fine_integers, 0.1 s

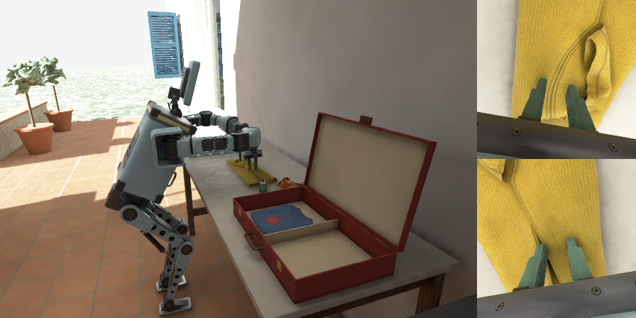R 568 -33 833, 1 -1 -100, 100 0 1, 28. L 567 142 841, 1 0 -100, -100 0 -1, 28. Base. Camera -64 -1702 1480, 29 90 -31, 95 -32 -3
56803,-3322,83319,22135,22103,-52,2761,56667,14171,84058,-22142,22233,-78,2766,0,0,0

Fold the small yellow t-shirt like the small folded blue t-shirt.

56802,-3325,82219,22143,22110,-15,2761,56667,14172,82858,-22143,22240,-95,2766,-11,-3,0
